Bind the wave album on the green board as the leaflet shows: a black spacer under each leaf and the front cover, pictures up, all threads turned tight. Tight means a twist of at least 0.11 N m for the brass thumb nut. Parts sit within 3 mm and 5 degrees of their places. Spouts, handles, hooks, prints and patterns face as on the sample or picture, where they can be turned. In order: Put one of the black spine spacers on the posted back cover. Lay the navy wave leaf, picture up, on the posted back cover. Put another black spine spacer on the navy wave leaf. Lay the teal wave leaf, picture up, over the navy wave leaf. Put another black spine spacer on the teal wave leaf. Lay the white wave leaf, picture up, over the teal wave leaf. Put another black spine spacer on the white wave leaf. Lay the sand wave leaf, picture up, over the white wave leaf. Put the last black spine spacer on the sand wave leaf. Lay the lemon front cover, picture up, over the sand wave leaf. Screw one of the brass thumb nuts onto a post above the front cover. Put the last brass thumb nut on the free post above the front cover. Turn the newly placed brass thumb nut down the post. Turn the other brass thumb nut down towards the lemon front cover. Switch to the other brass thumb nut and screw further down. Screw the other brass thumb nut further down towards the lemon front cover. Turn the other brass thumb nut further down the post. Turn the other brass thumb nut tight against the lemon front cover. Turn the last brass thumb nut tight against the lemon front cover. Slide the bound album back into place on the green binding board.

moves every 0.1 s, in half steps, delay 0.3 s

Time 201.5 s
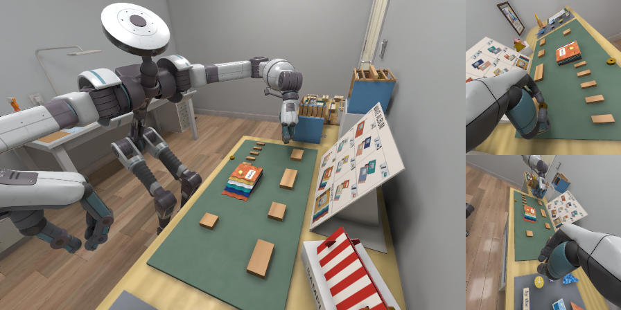C532 R432570308500600500584500554004t522546653i529571655m506570654e324551346 L549611453500600500500500600006t524461633i527426635m509445579e535557589

L467498470499438499500e514494457
L469496469499438501500e517492449
L467500470500438500500
L469498469500440500500
L466502469500440500500
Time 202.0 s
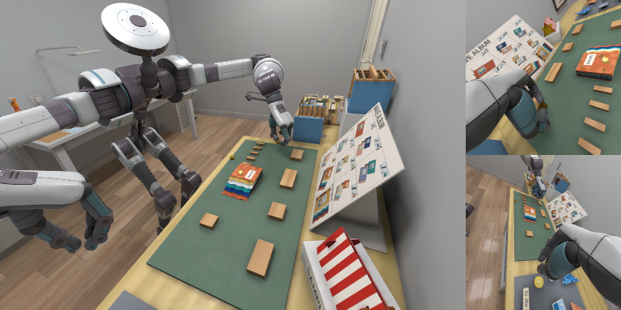C532 R432570308500600500584500554004t522546653i529571655m506570654e324551346 L541609445500600500449500586006t524461633i527426635m509445579e536553583

L467502470500440500500e515492402
L467502470501438499500e514490395
L467500470503438500500e509492388
L464504470503440500500e505498384
L466502469503440500500e499496381
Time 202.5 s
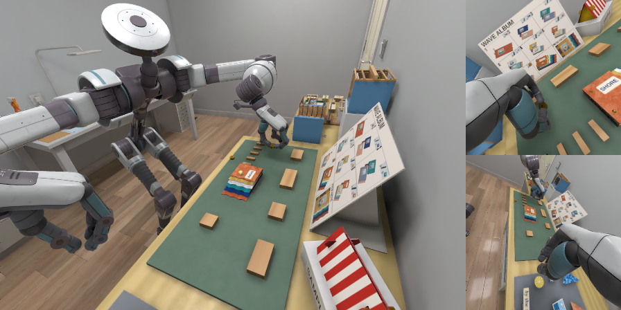C532 R432570308500600500584500554004t522546653i529571655m506570654e324552346 L534609438500600499413500548006t524461633i527426635m509445579e541553564

L466502469503440500500e492464383
L464502470504440501500e482430381
L464500470504440501500e475412388
Re500500500 L466504472504440501500e468420390
Re500502500 L469504472503440500500e463428398
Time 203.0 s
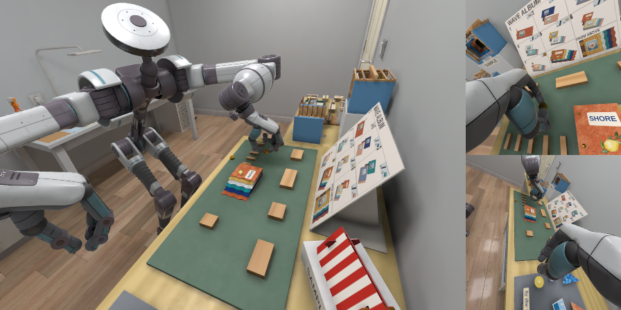C532 R432570308500600500584500554004t522546653i529571655m506570654e324552346 L526610430500600498400500497006t524461633i527426635m509445579e542550537

L470506473503444500500e461436408
L473504476501450501500e460440421
L476504479501456501500e463448435
L479504482501462501500e464456442
L482504485501468501500e467462451
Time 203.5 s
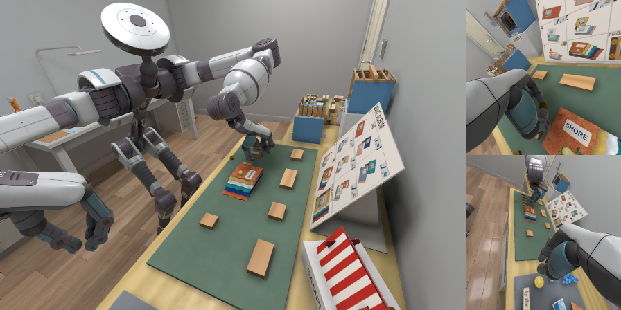C532 R432570308500600500584500554004t522546653i529571655m506570654e324552346 L518611423501600499414500449006t524461633i527426635m509445579e535531511

L484506487501472501500e470466459
L487506490501478501500e476476468
L490502490500482500500e479476476
L494502494500488500500e484480485
L497500497500494500500e486480489
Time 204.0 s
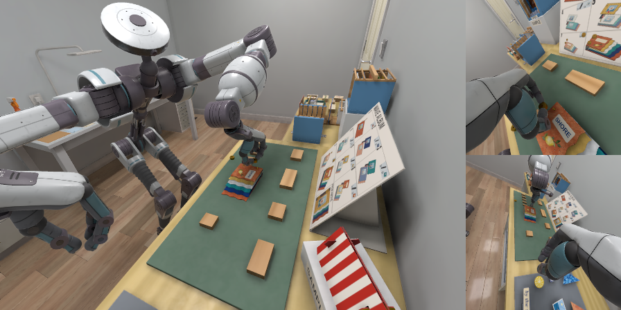C532 R432570308500600500584500554004t522546653i529571655m506570654e324551346 L513612418500600500434500425006t524461633i527426635m509445579e526520497

hold
hold
L500500500
hold
hold
